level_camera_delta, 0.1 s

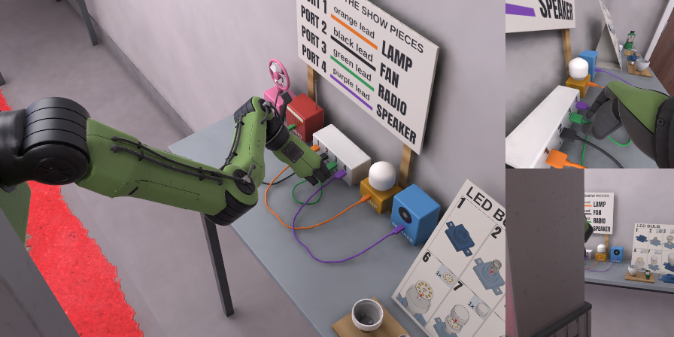R 73 1090 971, 42 87 27, 55 0 -84, 5, tips 15 33 124, 16 61 126, 6 44 74, -10 40 66. Base. Camera 1127, -6 74 67, 100 8 0

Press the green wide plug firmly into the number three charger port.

R500500500500500500501t500500500i499500499m500500500r500500499 B500500500
